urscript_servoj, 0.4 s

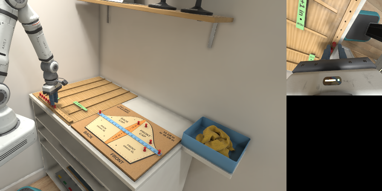R joints -2 21 141 0 19 82, 390 12 65, 0 0 -100, -98 -18 0, 25. Torso joints 516. Base. Camera -355 -787 665, 85 28 -45, 36 -93 10
servoj([-0.0373, 0.3598, 2.4571, -0.0051, 0.3242, 1.4347])
rq_move(198)
set_torso([0.516])
set_base([0.000, 0.000, 0.0000])

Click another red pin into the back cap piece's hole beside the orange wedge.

servoj([-0.0373, 0.4012, 2.4581, -0.0003, 0.2817, 1.4309])
